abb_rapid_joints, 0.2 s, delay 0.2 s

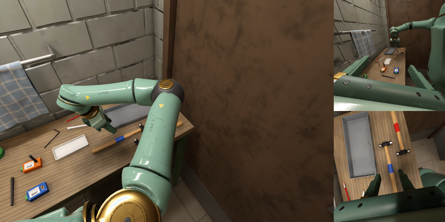R joints 108 41 -102 109 -143 125 105, 494 -250 124, 6 -37 -93, -99 -15 -1, 48. L joints -6 26 58 133 -87 111 -98, 304 315 256, 44 -90 -7, -86 -39 -33, 110. Torso joints 257. Base. Camera 10 -263 705, 60 -29 -74, -40 -92 3
T_ROB_R: MoveAbsJ [107.9,40.8,-101.8,108.8,-143.2,124.8,104.6], vmax, fine, tool0;
T_ROB_R: g_MoveTo 47.7;
T_ROB_L: MoveAbsJ [-5.6,26.2,58.4,132.7,-87.2,110.6,-97.6], vmax, fine, tool0;
T_ROB_L: g_MoveTo 110.0;
Set_torso [257.0];
Set_base [0.0,0.0,0.0];

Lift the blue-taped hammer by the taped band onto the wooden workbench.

Stop;
